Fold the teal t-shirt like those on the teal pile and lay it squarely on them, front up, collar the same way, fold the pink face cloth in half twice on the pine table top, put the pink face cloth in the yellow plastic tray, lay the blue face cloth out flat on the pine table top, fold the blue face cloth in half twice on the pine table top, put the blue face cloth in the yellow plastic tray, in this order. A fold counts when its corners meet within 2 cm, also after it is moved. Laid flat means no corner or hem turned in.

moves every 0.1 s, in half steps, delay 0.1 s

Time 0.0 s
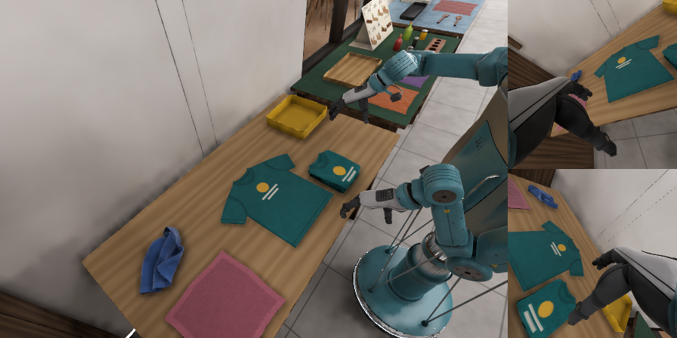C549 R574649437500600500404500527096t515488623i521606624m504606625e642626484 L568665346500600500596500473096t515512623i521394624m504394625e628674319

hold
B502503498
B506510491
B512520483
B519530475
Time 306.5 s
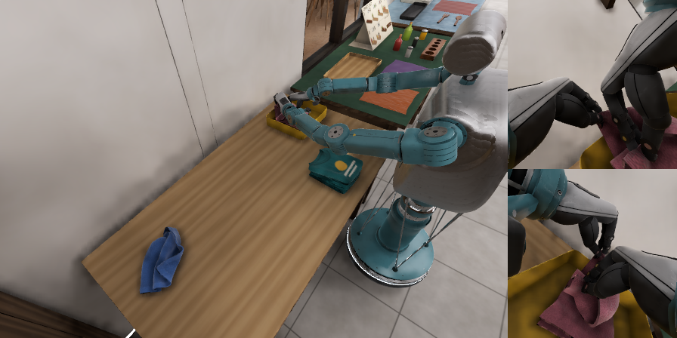C549 R533713537468595497416474548001t515536625i522552626m504552625e642671525 L517700541482569570544569443000t516462625i523448626m504450626e568669431

R500516497497498492500 L502504499497502492500
R499514496495498494500 L503506500497504492500
R502514496495500494500 L502504499498502494500
R502514496497500492500 L502504499496502495500
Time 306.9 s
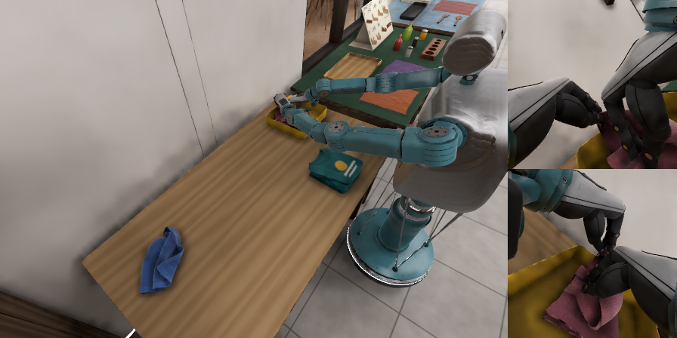C549 R533716536473596494414479547001t515536625i522552626m504552625e640670523 L518701541487571569546566441000t516462625i523448626m504450626e567665432

R502514496498500494500 L503508498495502494500
R502514496498500494500 L503504500495502494500
R503516498498500494500 L503508500494502495500
R502512496498498494500 L503506500495502496500
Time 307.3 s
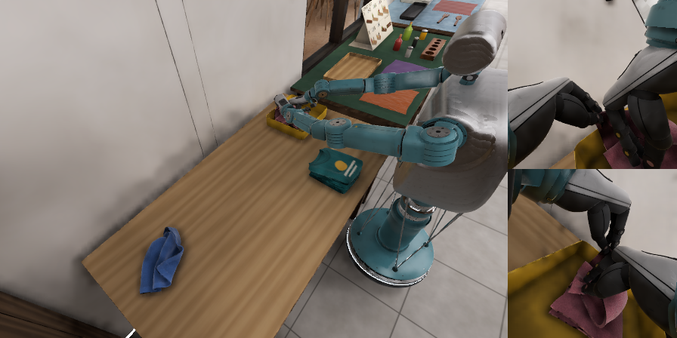C549 R534719535478597492414485548001t515536626i522552626m504552625e638669521 L519703540491574567548562438000t516462625i523448626m504450626e567662433

R502512496496498495500 L502506499496502495500
R502512496496500495500e492490493 L502506499496502495500
R502512496499500496500e494490495 L502504499496502495500
R503508498500500497500e496494498 L500502500
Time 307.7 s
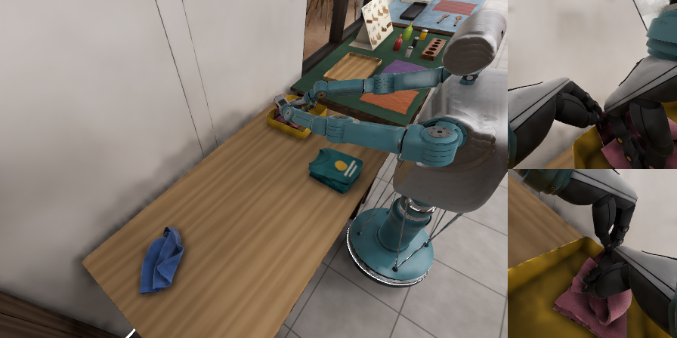C549 R534722534482598489413489548001t515536626i522552626m504551625e636668519 L519704540495576565549558436000t516462625i523448626m504450626e567659435

Re498498501 L500502500499500498500
hold
hold
hold
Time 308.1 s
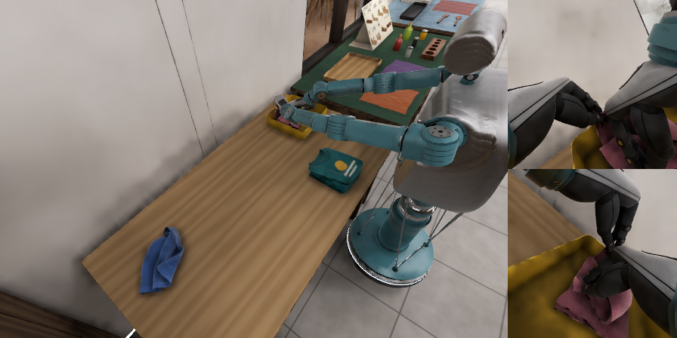C549 R535723534483598489413490548001t515536626i522552626m504551625e636667519 L520704540496577564550557435000t516462625i523448626m504450626e568658436

hold
hold
R500492500 L500494500501506507500
R500484500499500498500 L500486500501510512500
R500480500 L500484497501512514500
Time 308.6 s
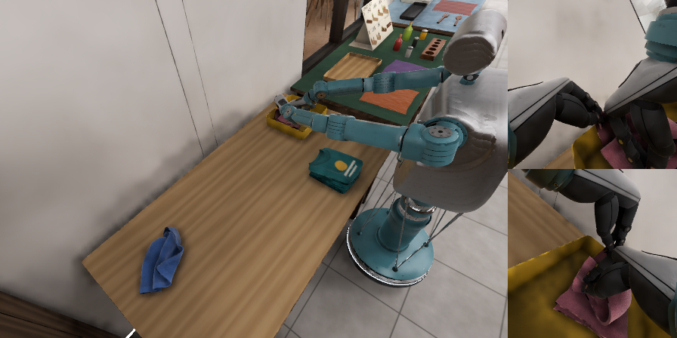C549 R535721534483598489413490548001t515536626i522552626m504551625e636666519 L520703540495576564546559434000t516462625i523448626m504450626e568658436

R500482500 L502486496501510512500
R498484501499500498500 L502492499502508509500
R500488500 L503494500
R502494499498500497500 L503498498500502503500
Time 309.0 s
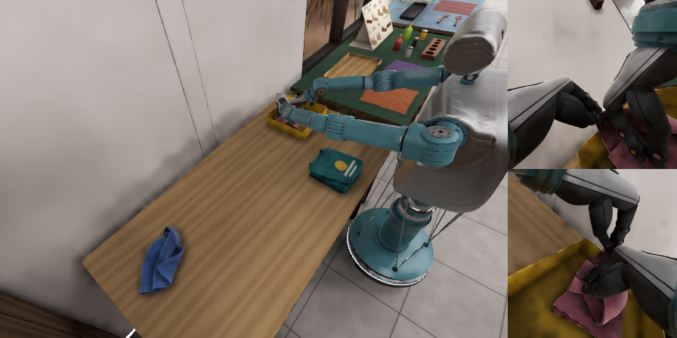C549 R535718534484598488413492548001t515536626i522552626m504551625e636665520 L520701540493575565537563432000t516462625i523448626m504450626e567657435

R503498498496498495500 L505500496
R505498494496498495500 L506502495
R509500493495500494500 L506500495
hold
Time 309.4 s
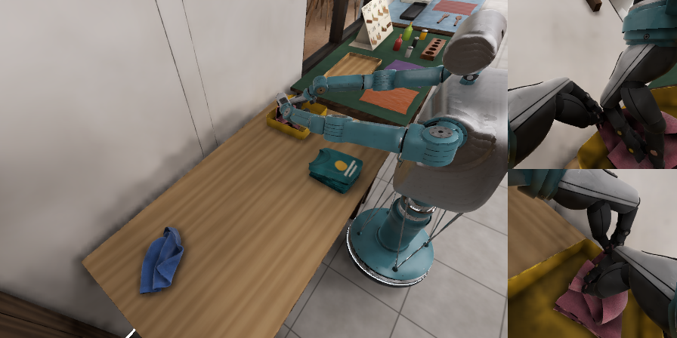C549 R536717533487598486412496547001t515536626i522552626m504551625e636664520 L521701539493575565536563431000t516462625i523448626m504450626e565656433

Rt501517494
hold
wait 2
R503506500 L500504500
R503512500502500499500 L500508500
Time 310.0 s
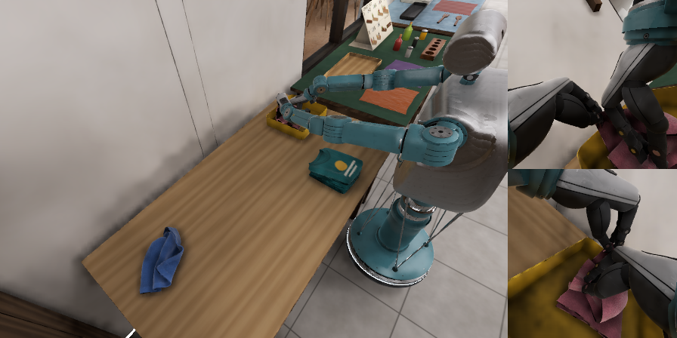C549 R536717532489598485412497547001t515536625i522552626m504551625e636664521 L521701539493575565536563431000t516462625i523448626m504450626e564656432

R503514500 L501510502
R500512500502500499500 L498508501
R500512500502500499500 L498508501
R498510501502500499500 L498508501
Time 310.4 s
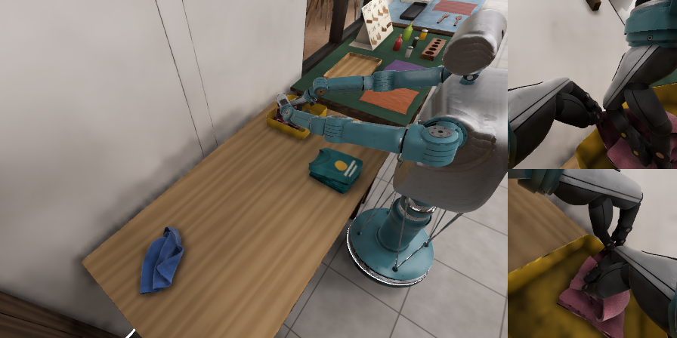C549 R537720532489598486412497547001t515536625i522552626m504551625e636665520 L521703539493575565536563431000t516462625i523448626m504450626e565658433

R496512501503500500500 L497508502
R494510502503500500500 L497506502
R495512504e490490490 L497506502
R494508505503500500500e490488490 L497504502
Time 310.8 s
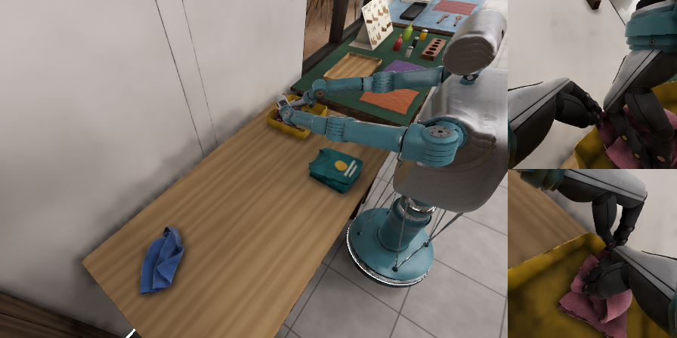C549 R536722533490599487412497547001t515536625i522552626m504551625e634665517 L520704539493575565536563431000t516462625i523448626m504450626e567659435

Re494494492
hold
R501504502
L498500501
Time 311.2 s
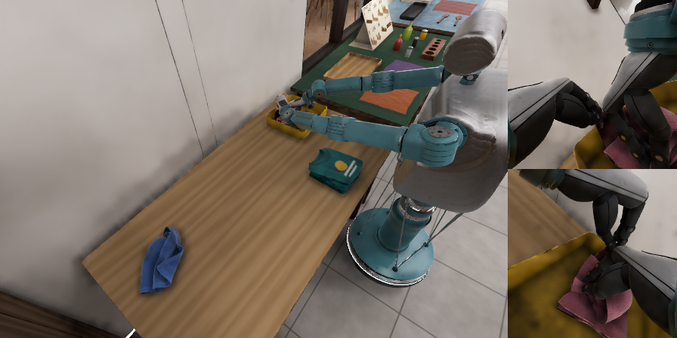C549 R535723533489599489412496547001t515536625i522552626m504551625e632663516 L520704539493575565536563431000t516462625i523448626m504450626e569660437

hold
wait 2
Rt501511497i499494498m500501500
Rt501500498i499506500m500509500
Rt500493499i499513499m500512500
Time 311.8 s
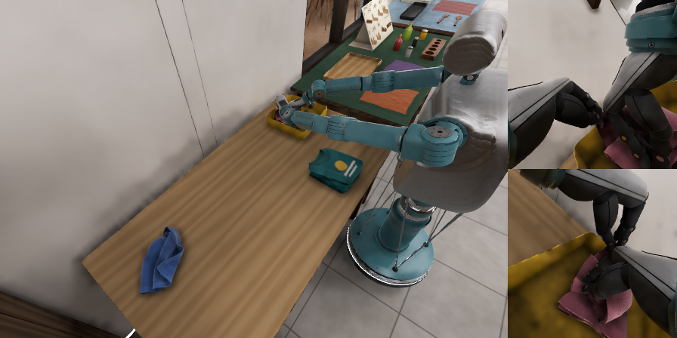C549 R535723533489599489412496547001t515536625i522552626m504551625e632663516 L520704539493575565536563431000t516462625i523448626m504450626e569660437

Rt500491499i499514499m500514501
Rt500491500i500512499m500511501
Rt500493500i500505500m500508501
Rt500495500i500501500
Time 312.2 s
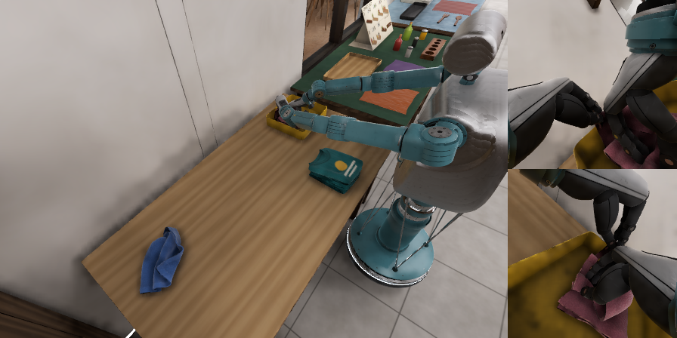C549 R536723533490599489412496547021t515529624i521565625m504565625e633663516 L520704540493575565536563431000t516462625i523448626m504450626e569660437

Rt500499500
Rt500502500i500501500m500502500
R502500499t501507499i500498499m500499499
R503500498t501511498i500495499m500497499
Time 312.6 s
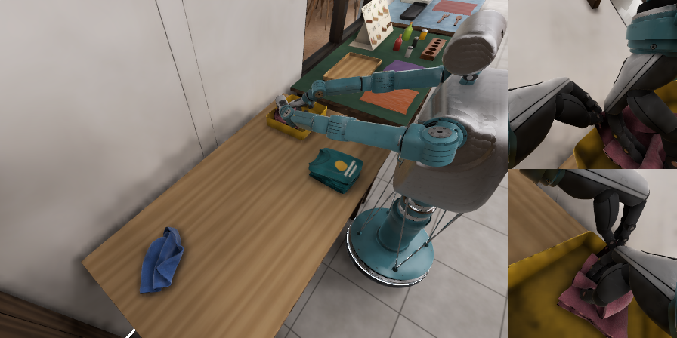C549 R536723533490599489412496547027t515526624i521567625m504569625e633663516 L520704540493575565536563431000t516462625i523448626m504450626e569660437

R505500496t501512497i500493498m500496499e509498515
R506500495i500495499
R509500495t500504499m500498500
R511502494t500500501
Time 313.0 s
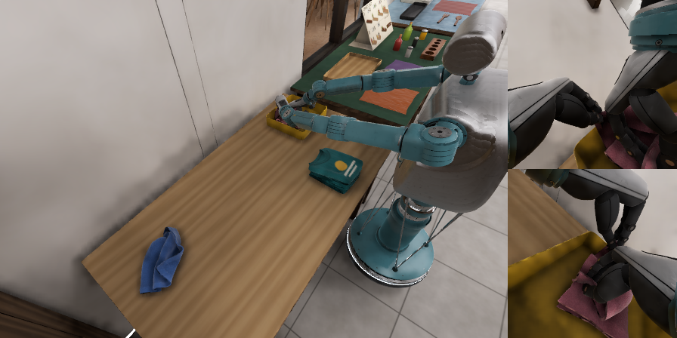C549 R536723533489599489412496547010t516538622i521561623m504566624e634663519 L520704540493575565536563431000t516462625i523448626m504450626e569660437

R511500494t500498501i500501500
Rt499497501i500502501
Rt499496501
Rt499496501i500502501m500500501
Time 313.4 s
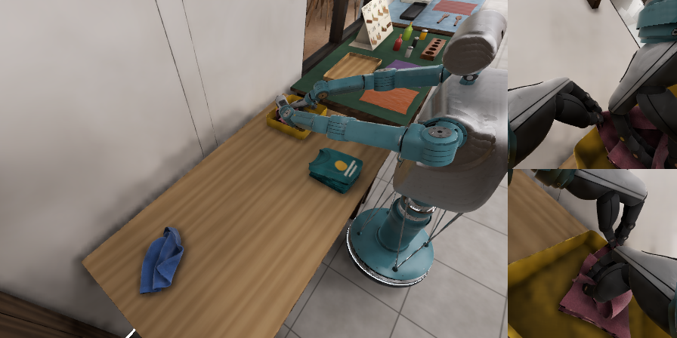C549 R538723532489599489412496547011t516537622i521561624m504565624e637664522 L520704540493575565536563431000t516462625i523448626m504450626e569660437

hold
Rt500497501
Ri500501501
Rt500500501
R502498499t500505499i500497499m500498499
R502496499t501510497i500494498m500496499
